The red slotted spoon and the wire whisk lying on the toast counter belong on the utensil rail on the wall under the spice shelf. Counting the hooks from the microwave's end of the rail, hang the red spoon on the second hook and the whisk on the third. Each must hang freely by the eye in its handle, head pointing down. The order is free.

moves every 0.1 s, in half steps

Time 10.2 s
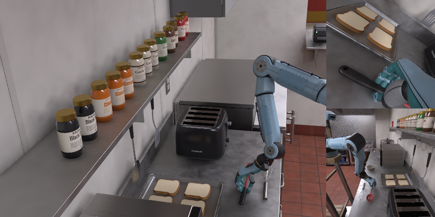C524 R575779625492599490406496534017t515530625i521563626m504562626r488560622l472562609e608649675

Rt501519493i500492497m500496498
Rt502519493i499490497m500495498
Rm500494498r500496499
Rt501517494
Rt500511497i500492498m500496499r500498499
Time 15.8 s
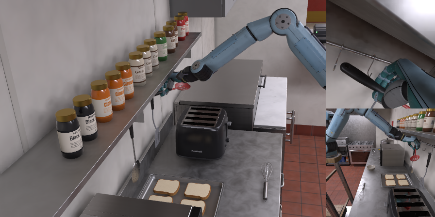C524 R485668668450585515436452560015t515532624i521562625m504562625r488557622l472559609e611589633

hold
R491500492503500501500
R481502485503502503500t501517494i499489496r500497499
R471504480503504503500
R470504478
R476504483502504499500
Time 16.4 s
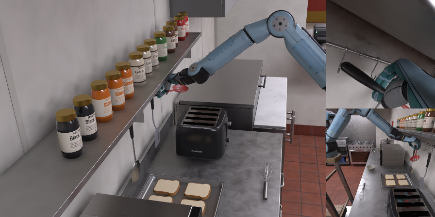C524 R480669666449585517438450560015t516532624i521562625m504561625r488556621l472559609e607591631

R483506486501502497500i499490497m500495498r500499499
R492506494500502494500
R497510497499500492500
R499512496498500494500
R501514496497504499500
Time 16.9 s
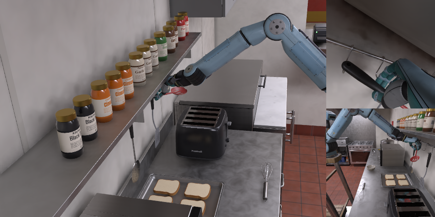C524 R478671665453586517436453561015t516532624i520562625m504561625r488555621l472559609e604592629

R505516494497510503500
R509516489495516506500
R514516483495522510500
R514516479492528515500
R516518476491532518500
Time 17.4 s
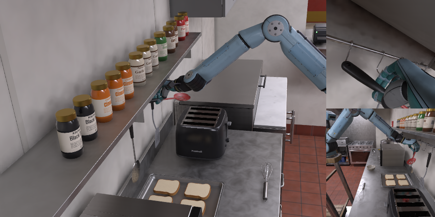C524 R479675662450585520447452570015t516532624i520562625m504561625r488555621l472559609e602594628

R515520474490534520500
R512520473488534521500
R511520474488534521500t499517494m500494497e474520491
R508522472488534521500
R507522475488532523500
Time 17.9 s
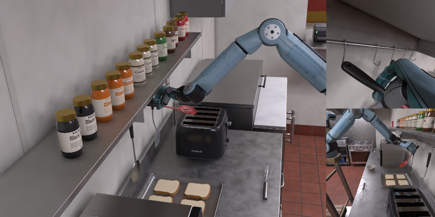C524 R481680657444578526474453585015t515532624i520562625m504561625r488555621l472559609e597597625

R504524474487530525500
R502524472488530527500
R498522475486528530500
R495524477486526530500
R491524480487524531500t500517495r500501500
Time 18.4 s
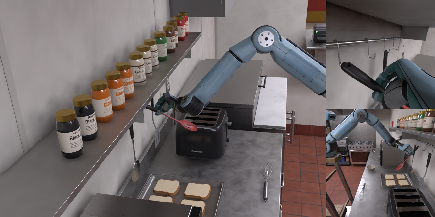C524 R481685652435569531502460592015t515532624i520562625m504561625r488555621l472559609e590603623

R489524478487522533500
R487524479490520535500
R484522482491518537500
R483524485491516537500
R481524485491514538500
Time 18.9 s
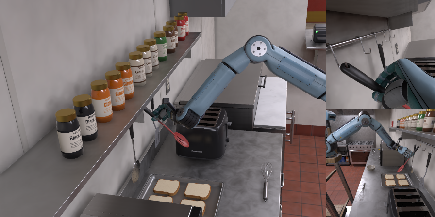C524 R477690649424553537525472593015t515532624i520562625m504561625r488557621l472559609e582613621

R479522488491514538500
R476522489492512540500
R472522492494508542500
R470520497499506542500
R468520500501504542500
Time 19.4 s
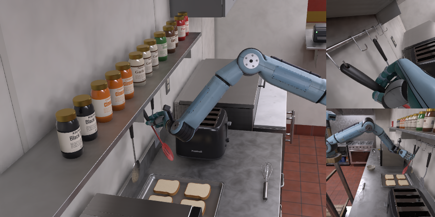C524 R471694647414531541538486591015t515532624i520562625m504561625r487557621l472559609e575624619

R468518500503502541500
R469516501504502539500
R470514503505502536500
R476510503503500530500
R484508501503500522500
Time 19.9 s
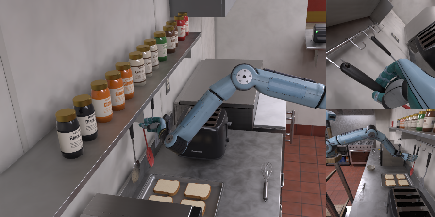C524 R463697648410505543542496590015t515532624i520562625m504561625r487557621l472559609e569639616

R492504502
hold
hold
hold
Rt500513496i500492497m501496498
Rt500504499i500497499m500498499
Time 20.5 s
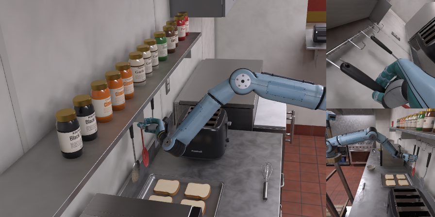C524 R462697648410500543543497590015t515532624i520562625m504561625r487557621l472559609e568642616

Rt500499500i500501500m499500500
Rm500501500r500501500l500501500
Rt499500500i500501500m500501500r500502500l500502500
Rt499500500i500501500m500501500l500502500
Rt500497500i500503500m500503500r500504500l500504500
Rt500493499i500506500m500506500r500509500l500508500
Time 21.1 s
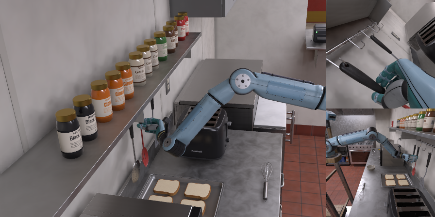C524 R462698648410500543543497590022t515528625i520566625m504565625r487560621l472563609e568642616

Ri500507500m500507500r500510501l500511500
Ri500504500r500509501l500509500
Rt500498500
hold
R506498498
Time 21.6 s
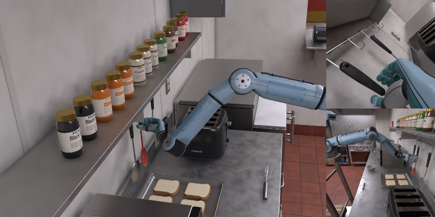C524 R462697648410500543543497590033t515522624i520571625m504571625r487571622l472573609e568642616

R519498494i501500500
R536498489
R550498484
R559500481
R575504478
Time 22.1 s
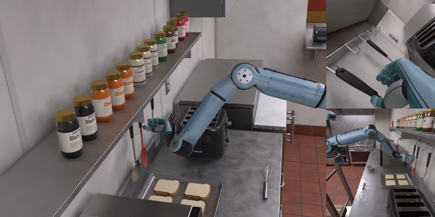C524 R471698645409500542542497591033t515522624i521571625m504571625r487571622l472573609e570637617

R592512473499498498500e519456515
R605518473501490491500e525448519
R610526476505482482500e529448524
R606530485509476474500
R596532491509472470500
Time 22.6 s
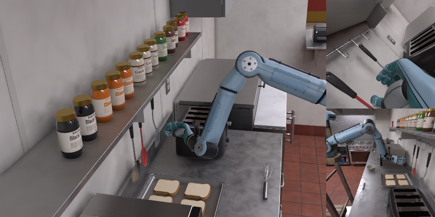C524 R492704640406509533532490594033t515522624i521571625m504571625r487571622l472573609e575626621

R588530493511468467500
R584532494510468465500
R584532494510468465500
R582532495510468465500
R580532496510468465500
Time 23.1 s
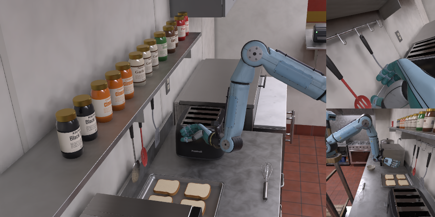C524 R510712639406532511504478597033t515522624i521571625m504571625r487571622l472573609e582616625

R580532494510468465500
R580532494508468466500
R580532494508468466500
R580532494510466465500
R580532494510466465500
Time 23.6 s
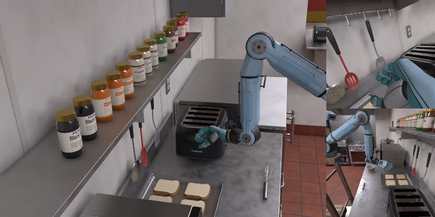C524 R527720637417555493475474593033t515522624i521571625m504571625r487571622l472573609e588609628

R580532494510468465500
R579532492510468465500
R577532492510468465500
R577532492510468465500
R577532492510468465500
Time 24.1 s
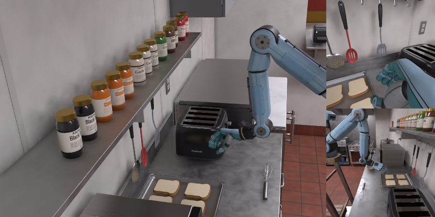C524 R544728635437575480447477582033t515522624i521571625m504571625r487571622l472573609e593605631

R577532490508466466500
R575534491508466466500
R575534493510466465500
R575534491510468465500
R576534489510468465500
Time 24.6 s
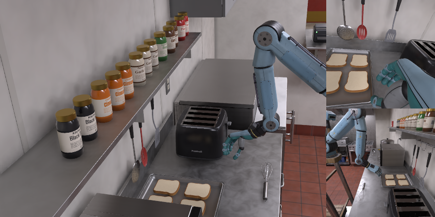C524 R561737633464589474425488565033t515522624i521571625m504571625r487571622l472573609e597601633

R576534489510468465500
R577534490510468465500
R574534489510468465500
R574536489510468465500
R574536489510466465500
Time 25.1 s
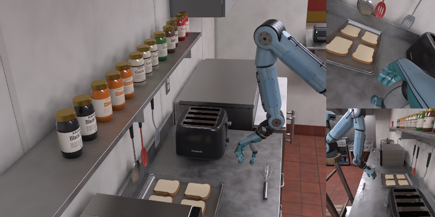C524 R578745631494597476411505544033t515522624i521571625m504571625r487571622l472573609e598600632

R574538489510468465500
R574550487508470466500
R570564482507472470500
R559580481506480479500
R545588482505488488500e424602499
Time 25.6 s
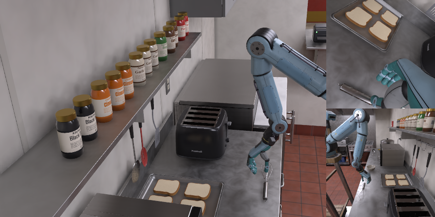C524 R594758629518597483406523527033t515522624i521571625m504571625r487571622l472573609e590608631

R529580485e436600503
R517562488501498497500
R510536491
R505516494
hold
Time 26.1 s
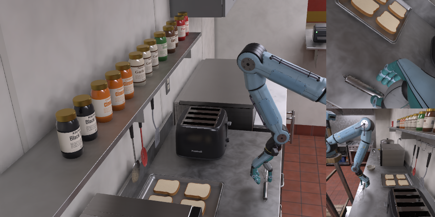C524 R597769627521596484406524525033t515522624i521571625m504571625r487571622l472573609e581624632

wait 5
R500500500
hold
hold
hold
R504510492
R508522485
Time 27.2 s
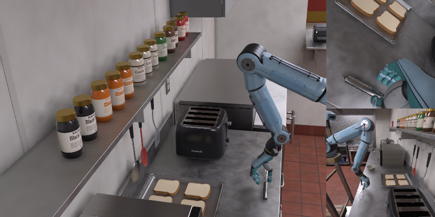C524 R597769627520597484406524525033t515522624i521571625m504571625r487571622l472573609e581624632

R509532482
R510532484
R507530489
R508526493
R505518496
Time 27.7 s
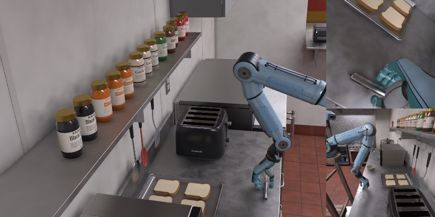C524 R598776624520597484406524525033t515522624i521571625m504571625r487571622l472573609e577633632

hold
hold
hold
Rt500501500i500499500m500498500r500498500l500498500
Rt500504500i500495500m500495500r500495500l500495500
Rr500495500
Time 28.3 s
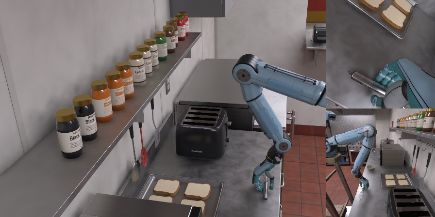C524 R599777624520597484406524525030t515524624i521569625m504568625r487569622l472571609e576635632

Rt500504500i500495500m500495500r500495500l501495500
Rt500503500i500495500m500495500r500495500l501495500
Rt500503500i500495500m500495500r500495500l500495500
Rt500503500i500495500m500495500r500495500l500495500
Rt500504500i500495500m500494500r500495500l500495500
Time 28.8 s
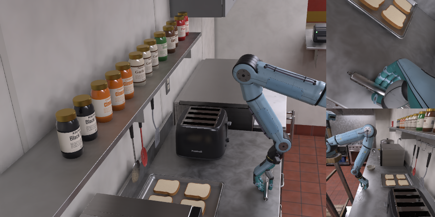C524 R599777624520597484406524525019t515528624i521562626m504561626r487561622l472563609e576635632

Rt500501500i500499500m500499500r500494500l500495500
Rt501508498i499497499m501499499r500498499l500496500
Rt502517495i499494497m501497498r500497499
Rt502522493i499491496m501495497
Rt501519494i500490497
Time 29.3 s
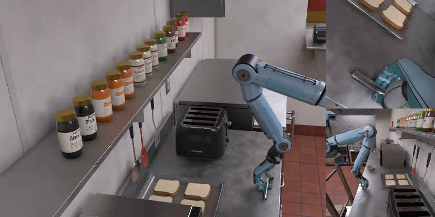C524 R599777624520597484406524525015t516530624i521561625m504560625r487558622l472558609e576635632

Rt501519494i500488496m500493497r501496499l500499500
hold
Rt500519494m500494498
hold
hold
R498480501
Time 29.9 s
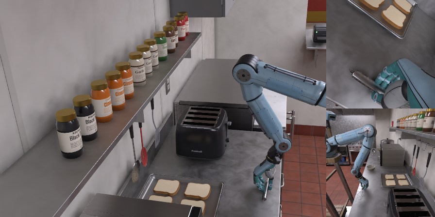C524 R599777624520597484406524525015t516530624i521560625m504559625r488558622l472557609e576635632

R493460504
R488442508498502501500
R483436512496504501500
R475434514492510501500
R467436515485516500500
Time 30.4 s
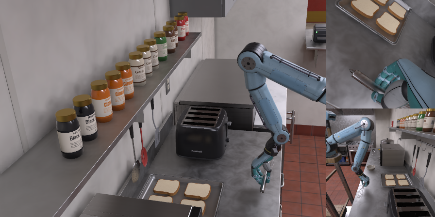C524 R595767626520596481407524527015t516530624i521560625m504560625r488558622l472557609e583621633

R457436516478524503500
R449438518474530504500
R445440519472534505500t499519494r500496498
R445440517470534503500e585444551
R445440517470534503500
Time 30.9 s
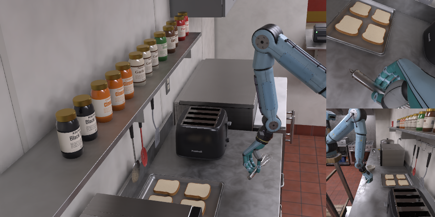C524 R584754628511591460414529541015t516530624i521560625m504559625r487558622l472557609e600605642

R447440519470536503500
R447442519470536503500
R445442517468536506500
R445442517468534506500
R447442517468536506500
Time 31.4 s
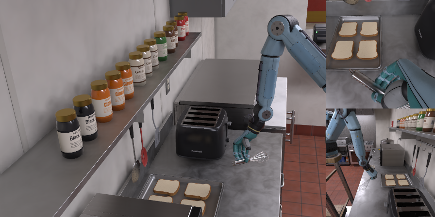C524 R572741631496579439425538555015t516530624i521560625m504559625r487558622l472557609e619599654

R447442517470536503500
R446442515470536503500
R446442515470534503500t498519494
R446442515468534506500
R446442515468536506500
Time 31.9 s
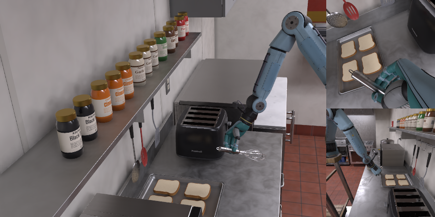C524 R559729635476563426440550562015t515530624i521560625m504560625r487558622l472557609e637601667

R447442512468536506500
R447442512470536503500
R447442512470534503500
R447442511470534503500
R447442511468536506500
